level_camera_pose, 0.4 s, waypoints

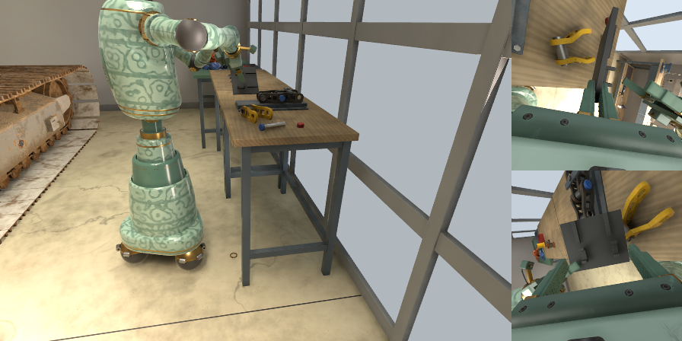R -63 190 1424, 21 65 73, 14 72 -68, 100. L -105 208 1534, 49 67 -56, 14 -70 -70, 8. Base. Camera 1281, 1 44 90, 100 -2 0
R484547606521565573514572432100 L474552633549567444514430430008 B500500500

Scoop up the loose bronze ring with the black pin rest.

R485548606521565573514572432100 L474552634549566444514430430000 B475498496
